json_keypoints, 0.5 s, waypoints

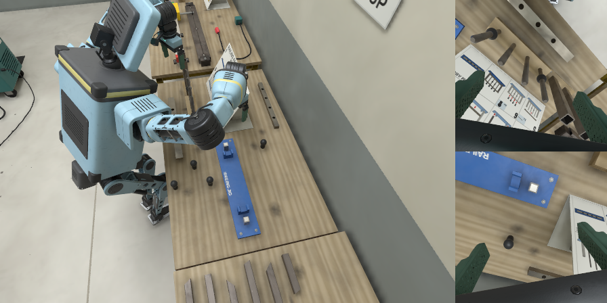R 410 -388 275, 0 0 -100, 0 100 0, 110. L 363 -45 378, 0 0 -100, 0 100 0, 110. Base. Camera -148 -931 1088, 39 41 -82, 73 -69 0
{"right": {"points": [410.5, -387.9, 394.5, 410.5, -452.9, 274.5, 410.5, -322.9, 274.5]}, "left": {"points": [363.2, -44.6, 498.2, 363.2, 20.2, 378.1, 363.4, -109.8, 378.3]}, "base": [0.0, 0.0, 0.000]}

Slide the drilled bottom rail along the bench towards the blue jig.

{"right": {"points": [410.3, -387.9, 394.6, 410.4, -452.9, 274.6, 410.4, -322.9, 274.6]}, "left": {"points": [363.1, -44.6, 498.3, 363.2, 20.3, 378.2, 363.3, -109.7, 378.4]}, "base": [17.1, -48.2, 0.061]}
